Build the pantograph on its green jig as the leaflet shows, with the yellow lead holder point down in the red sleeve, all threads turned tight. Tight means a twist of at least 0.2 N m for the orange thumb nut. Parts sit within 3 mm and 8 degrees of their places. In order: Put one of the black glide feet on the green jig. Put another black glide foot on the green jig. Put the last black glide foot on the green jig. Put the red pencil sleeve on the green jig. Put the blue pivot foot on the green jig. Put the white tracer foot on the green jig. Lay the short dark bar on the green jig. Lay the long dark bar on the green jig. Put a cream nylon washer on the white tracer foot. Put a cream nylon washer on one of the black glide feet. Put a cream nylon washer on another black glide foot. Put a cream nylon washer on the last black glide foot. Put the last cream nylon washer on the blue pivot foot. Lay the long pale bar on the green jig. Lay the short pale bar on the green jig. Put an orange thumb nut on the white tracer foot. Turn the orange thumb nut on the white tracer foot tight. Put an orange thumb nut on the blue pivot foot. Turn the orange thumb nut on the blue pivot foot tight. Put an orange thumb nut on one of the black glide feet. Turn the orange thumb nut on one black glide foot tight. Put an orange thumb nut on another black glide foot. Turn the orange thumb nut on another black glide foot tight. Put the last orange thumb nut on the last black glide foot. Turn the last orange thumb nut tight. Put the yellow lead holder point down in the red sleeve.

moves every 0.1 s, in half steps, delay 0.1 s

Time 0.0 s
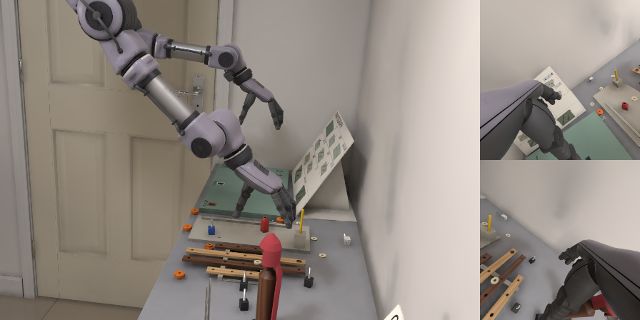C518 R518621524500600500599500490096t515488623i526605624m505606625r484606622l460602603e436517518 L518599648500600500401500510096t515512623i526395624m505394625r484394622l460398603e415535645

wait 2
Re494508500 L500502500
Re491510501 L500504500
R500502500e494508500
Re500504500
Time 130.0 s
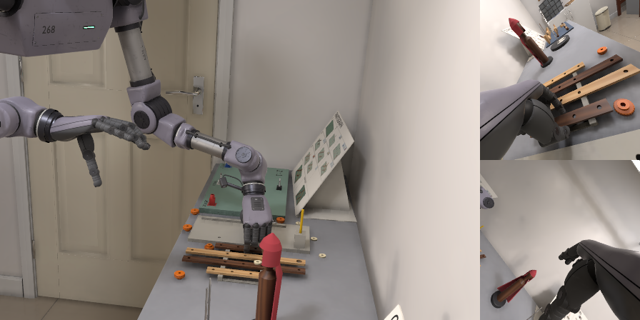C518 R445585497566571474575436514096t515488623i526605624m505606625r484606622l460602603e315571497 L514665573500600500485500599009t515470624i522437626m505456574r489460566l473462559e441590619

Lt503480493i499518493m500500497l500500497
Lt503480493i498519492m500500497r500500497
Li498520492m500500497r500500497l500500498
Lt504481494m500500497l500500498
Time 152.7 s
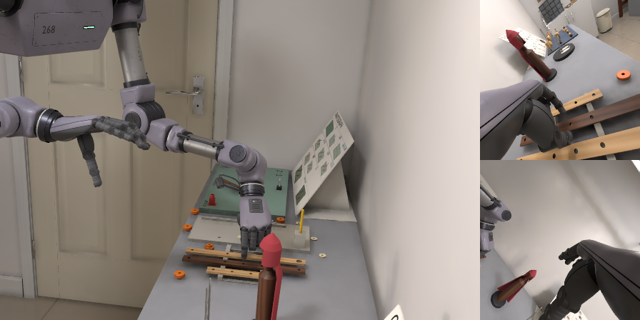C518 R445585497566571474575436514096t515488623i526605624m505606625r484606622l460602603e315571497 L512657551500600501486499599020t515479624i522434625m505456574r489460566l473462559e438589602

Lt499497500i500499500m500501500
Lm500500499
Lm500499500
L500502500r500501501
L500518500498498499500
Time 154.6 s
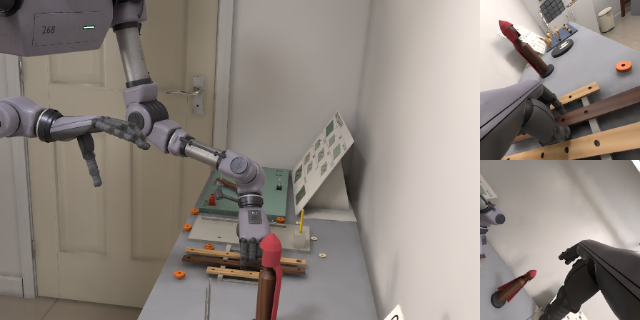C518 R445585497566571474575436514096t515488623i526605624m505606625r484606622l460602603e315571497 L511665551500600499485501599009t515471625i522437626m505456574r489460566l473462560e440589602

Lt502481494i498519492m500500497
Lt502480493i498520492m500500497r500500497l500500497
Lt503479493m500500497r500500497
Lt505479493m500500497r500500497l500500498
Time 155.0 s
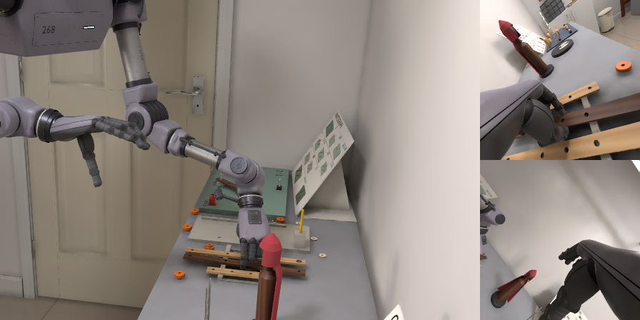C518 R445585497566571474575436514096t515488623i526605624m505606625r484606622l460602603e315571497 L511665551499600499485501599007t513469624i522439625m505456571r489460563l473462557e440589602

Li499520491m500500497r500500497l500500498
Lm500500497r500500497l500500498
L499486502
L499462508500498500500i498520492m500500497r500499497l500499498
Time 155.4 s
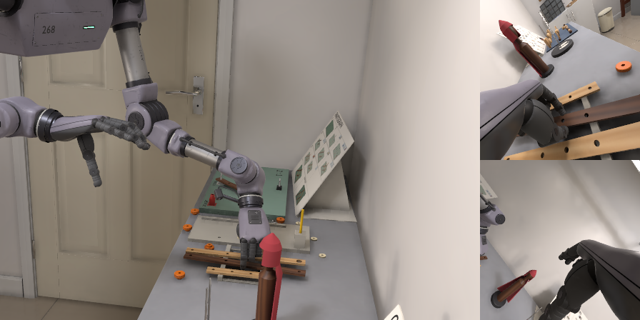C518 R445585497566571474575436514096t515488623i526605624m505606625r484606622l460602603e315571497 L511665551499600499485501599007t512469624i522439625m505456567r489460559l473462555e440589602

L493448534500486500500
L484450576500468500500t506479493m500500497l500499498
L476462613500452500500r500499499l500499498
L475472630500446500500
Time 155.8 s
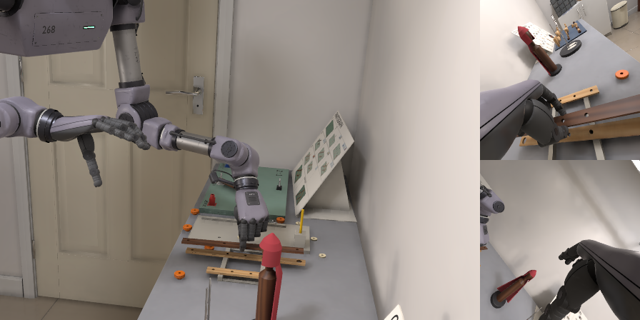C518 R445585497566571474575436515096t515488623i526605624m505606625r484606622l460602603e315571497 L509655562500600499470501595007t513469624i522439625m505456564r488459557l473461553e432591610

L477478635500442500500
L481482637500442500500t506479493m500499499r500498499l500499499
L485486638500442500500
L489488638500442500500
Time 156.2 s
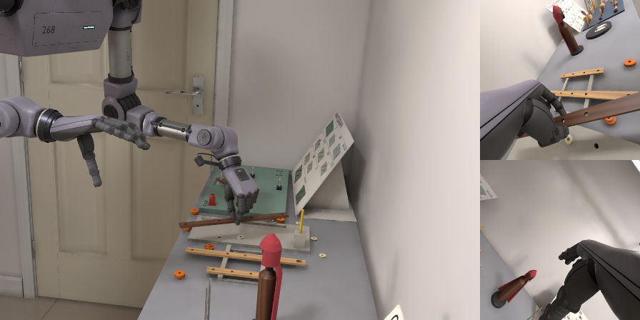C518 R445585497566571474575436515096t515488623i526605624m505606625r484606622l460602603e315571497 L504650590500600499434501575007t514469624i522439625m505455563r488457556l472460551e416590634

L494488638500440500500
L495490639500440500500
L498492637503440499500
L502492637503440499500
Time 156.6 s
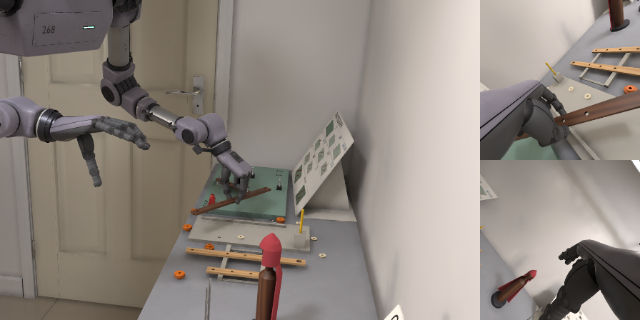C518 R445585497566571474575436515096t515488623i526605624m505606625r484606622l460602603e315571497 L503648619500600498408501540007t514469624i522439625m505455563r488457555l472460551e409580659

L506494639501440498500
L511494638501442498500
L514496640503440499500
L518496641502438501500
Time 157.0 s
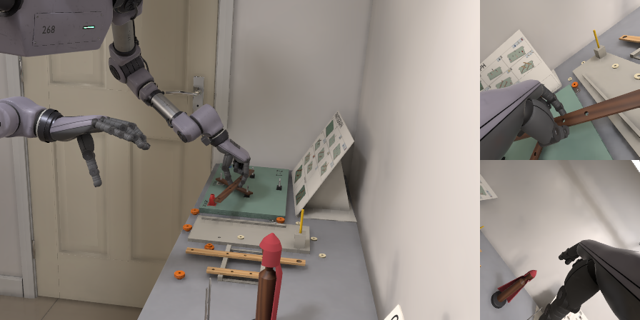C518 R445585497566571474575436514096t515488623i526605624m505606625r484606622l460602603e315571497 L504646647501600499400501498007t514469624i522439625m505455563r488457555l472460551e411566678

L521498638500440500500
L526498638503440499500
L530498639503440499500
L532498634503442499500
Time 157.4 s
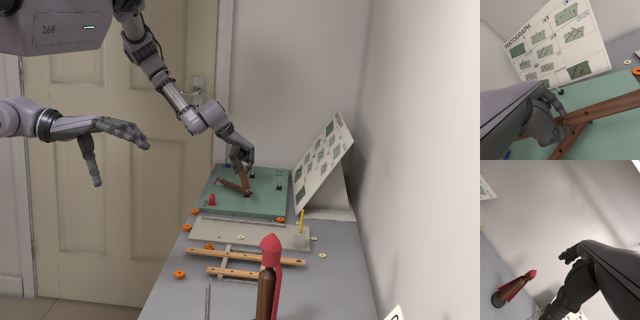C518 R445585497566571474575436514096t515488623i526605624m505606625r484606622l460602603e315571497 L508646676501600499410500456007t514469624i522439625m505455563r488457555l472460551e420553688

L534498635502442501500
L537500627502444501500
L535502611502450501500
L531504595503458499500
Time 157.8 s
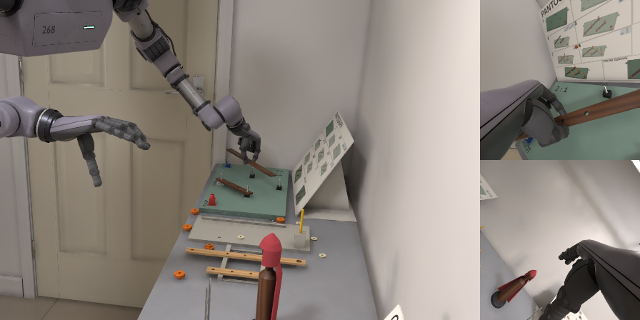C518 R445585497566571474575436514096t515488623i526605624m505606625r484606622l460602603e315571497 L515646703501600499435500424007t514469624i522439625m505455563r488457555l472460551e430550690

L521510569503470499500
L512524544502480501500
L506526517
hold
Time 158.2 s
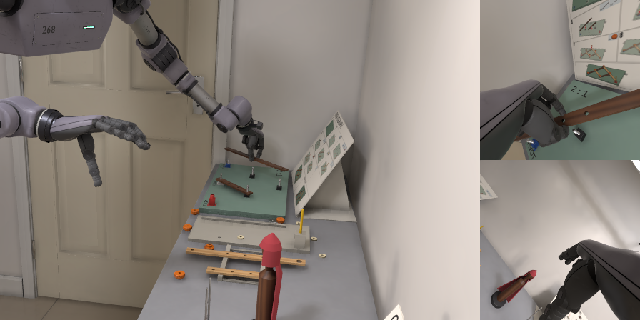C518 R445585497566571474575436514096t515488623i526605624m505606625r484606622l460602603e315571497 L519649716501600499451500413007t514469624i522439625m505455563r488457555l472460551e436557684

L500504500
hold
hold
hold
hold
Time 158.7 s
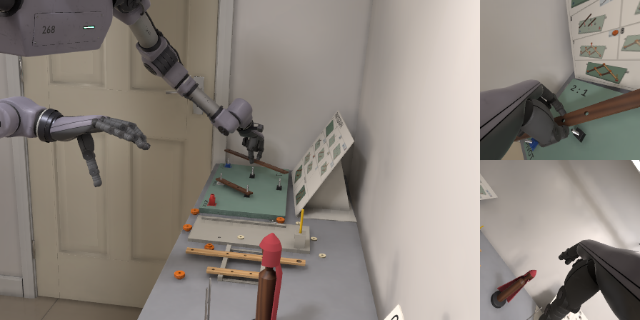C518 R445585497566571474575436514096t515488623i526605624m505606625r484606622l460602603e315571497 L519650716501600500450501413007t514469624i522439625m505455563r488457555l472460551e437559682

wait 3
L497506492500502500500
L493514484500506500500
L492518484500506500500
L496516490500504500500
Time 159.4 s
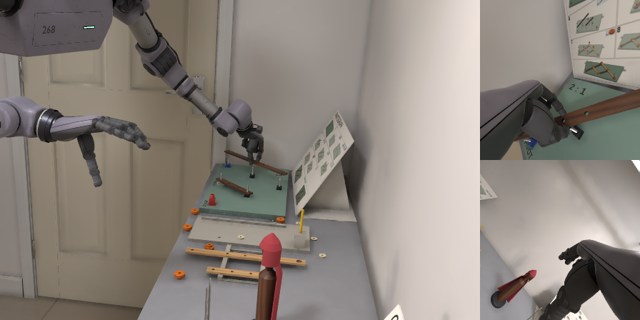C518 R445585497566571474575436514096t515488623i526605624m505606625r484606622l460602603e315571497 L519651715501600500449501414007t514469624i522439625m505455563r488457555l472460551e436560681

L500514496
L500514500
L500522500
L500528500
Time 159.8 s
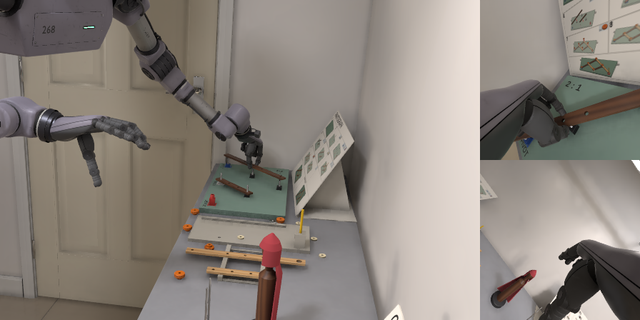C518 R445585497566571474575436514096t515488623i526605624m505606625r484606622l460602603e315571497 L518655713501600500447501415007t514469624i522439625m505455563r488457555l472460551e435563679

L501530498
L498526499
L500516500500500500500
L500506500t506479493
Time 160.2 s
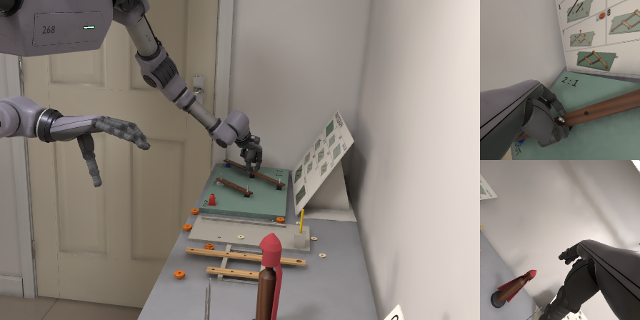C518 R445585497566571474575436514096t515488623i526605624m505606625r484606622l460602603e315571497 L518661713501600500447500415007t514469624i522439625m505455563r488457555l472460551e438568673

hold
hold
hold
Lt504484495i498516494
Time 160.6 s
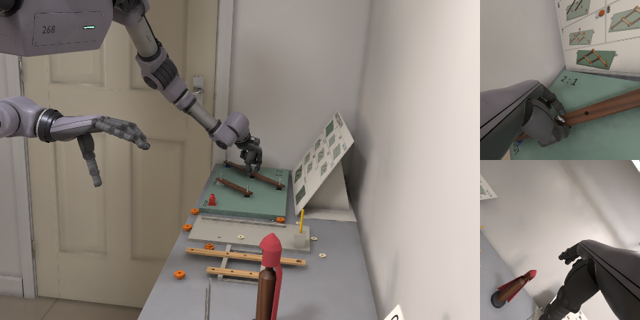C518 R445585497566571474575436514096t515488623i526605624m505606625r484606622l460602603e315571497 L518661713501600500447500415008t515469624i522439625m505455563r488457555l472460551e438569673

Lt501494499i499505499
Lt500501500i500499500
hold
Lt500501500i500499500
hold
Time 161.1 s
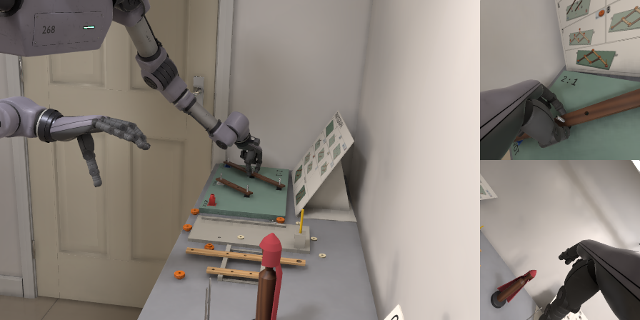C518 R445585497566571474575436514096t515488623i526605624m505606625r484606622l460602603e315571497 L518661713501600500447500415011t514471624i522437626m505455563r488457555l472460551e438569673

Lt500503500i500497500
Lt501505500i501494500m500501503r500501503l500501502
Lt501504500i501493500m500501506r500501505l500501504
Li501496500r500501505l500501504
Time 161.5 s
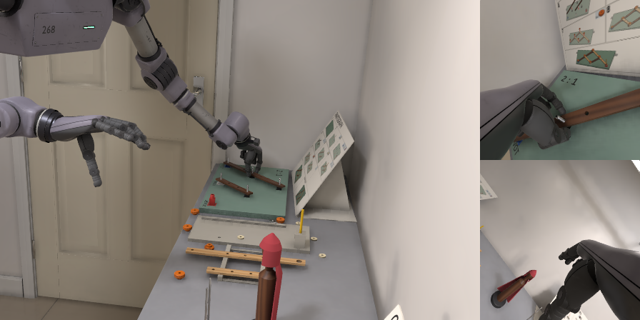C518 R445585497566571474575436514096t515488623i526605624m505606625r484606622l460602603e315571497 L518661713501600500447500415016t515475624i522433626m505456564r488457557l472460552e438569673

Li500499500m500500506r500501505l500501505
Li500501500m500500506r500501505l500501504
L500494500r500501504l500501504
L501470503r500501503l500501502
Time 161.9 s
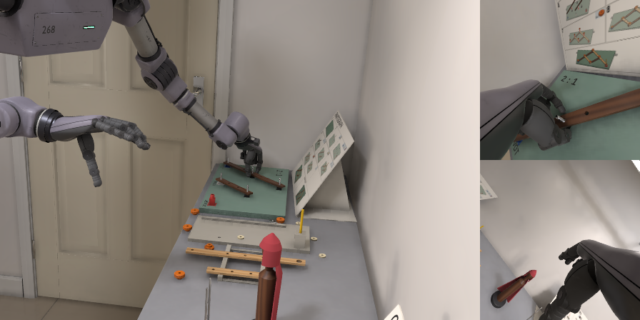C518 R445585497566571474575436514096t515488623i526605624m505606625r484606622l460602603e315571497 L518661713501600500447500415018t515476624i522431626m505456572r489459564l473462558e438569673

L500446496m500500501r500501502
L502448458
L505466413
L506488395
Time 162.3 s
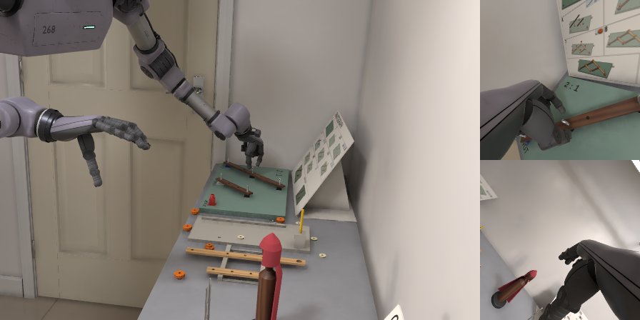C518 R445585498566571474575436514096t515488623i526605624m505606625r484606622l460602603e315571497 L518652708501600501447501415018t515476624i522431626m505456574r489460566l473462559e434562680

L506502405
L504512432
L503516451
L502512475
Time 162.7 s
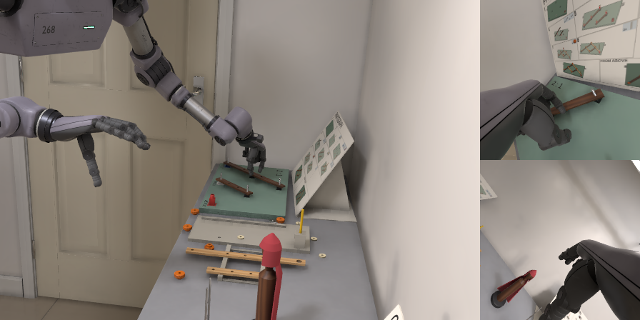C518 R445585497566571474575436514096t515488623i526605624m505606625r484606622l460602603e315571497 L520653690501600500447501415018t515476624i522431626m505456574r489460566l473462559e432567676

L501506492
hold
hold
hold
Lt500503501i501495501
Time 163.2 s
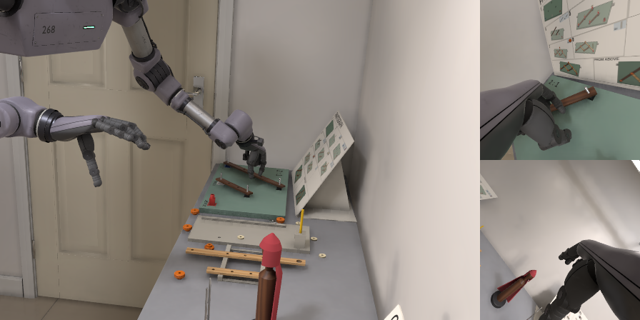C518 R445585497566571474575436514096t515488623i526605624m505606625r484606622l460602603e315571497 L520654688501600500447500415018t515476624i522431626m505456574r489460566l473462559e432570673

Lt500514502i502483502
Lt500527501i503472501
Lt500531498i503471498
Lt500523496i502480496
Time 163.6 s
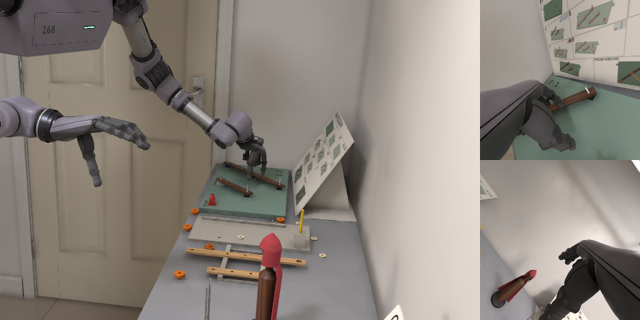C518 R445585497566571474575436514096t515488623i526605624m505606625r484606622l460602603e315571497 L520654688501600500447500415048t515495627i524409628m505456574r489460566l473462559e432570673

hold
hold
Li500497499
hold
hold
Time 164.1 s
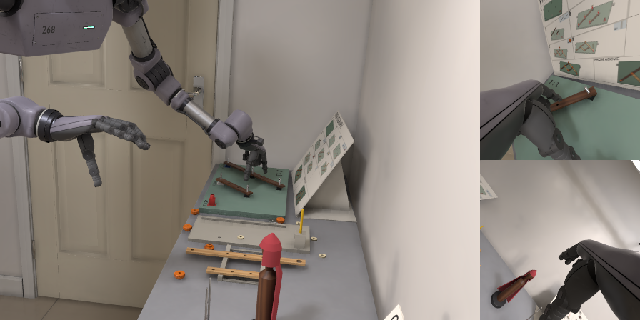C518 R445585497566571474575436514096t515488623i526605624m505606625r484606622l460602603e315571497 L520654688501600500447500415070t515512623i526399626m505456574r489460566l473462559e432570673

hold
hold
L503486477500508500500t500491502i500502500
L505472450500518500500t500487502i499506500
L508472417500532500500t500485501i499508500
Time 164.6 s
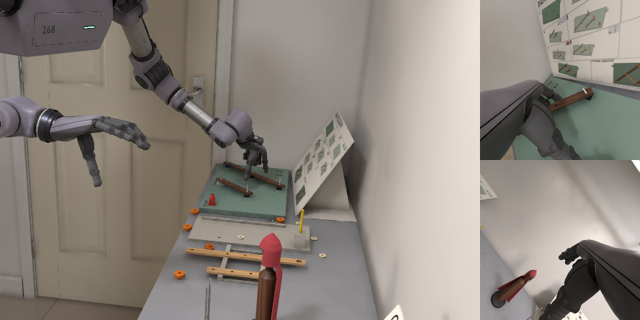C518 R445585497566571474575436514096t515488623i526605624m505606625r484606622l460602603e315571497 L520652685501600500444501417065t515508624i525400626m505456574r489460566l473462559e431570673

L509480387500542500500t500487495i499507499
L510486368499548502500t500489490i499507497
L513490363499550502500t500490486i499509493
L514494370498548499500t500491488i499510489
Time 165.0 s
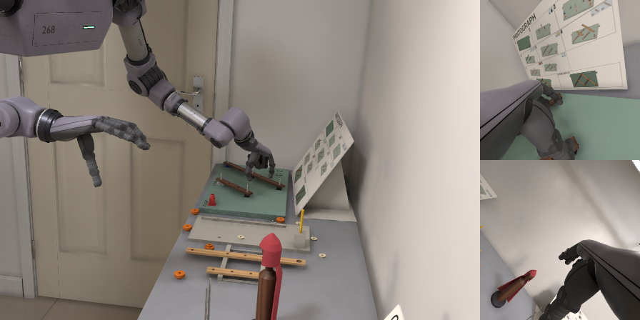C518 R445585497566571474575436514096t515488623i526605624m505606625r484606622l460602603e315571497 L522647661500600500421500438042t515490618i524411625m505456574r489460566l473462559e427574669

L511498377498546499500t500490493i499510486
L510502392498540499500t500490497i499509490
L510506407498534499500i499509495
L507510434500526500500t500495500i499509499
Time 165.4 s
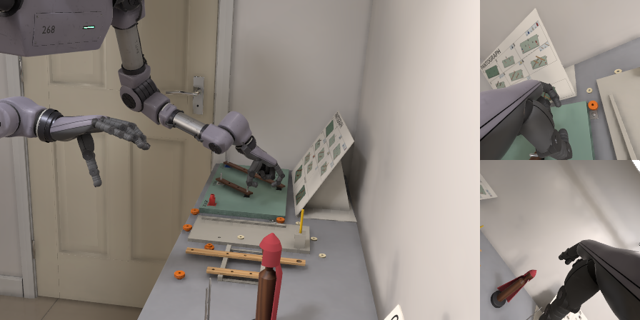C518 R445585497566571474575436514096t515488623i526605624m505606625r484606622l460602603e315571497 L525647636501600500406501466024t515478609i524424610m505456574r489460566l473462559e425583656

L504512452500518500500i499505500
L502508475500510500500t500499500i499504500
hold
Lt500503500i500501500
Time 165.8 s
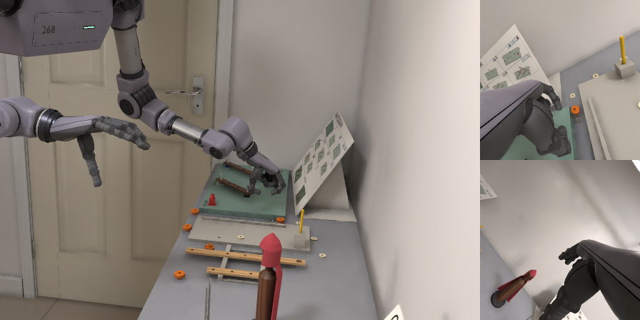C518 R445585497566571474575436514096t515488623i526605624m505606625r484606622l460602603e315571497 L526649628501600500403501477016t515475609i523432610m505456574r489460566l473462559e425586647

Lt501499499i500504499m500500499r500500499
Lt500501500i500501500m500500501r500501500 B500500501
Lt500499499i500502499m500501500r500501500 B502496509
L500500500t500499500i500498500m500500501r500500501 B506488523
